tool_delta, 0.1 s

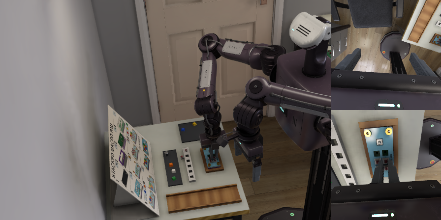R 76 1485 1419, 0 100 0, 99 0 12, 9. L 154 1090 991, 0 100 0, -33 0 94, 110. Base. Camera 1532, -6 65 76, 100 9 0

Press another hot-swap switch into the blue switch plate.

R509487480500500500511 L500500500 B500500500
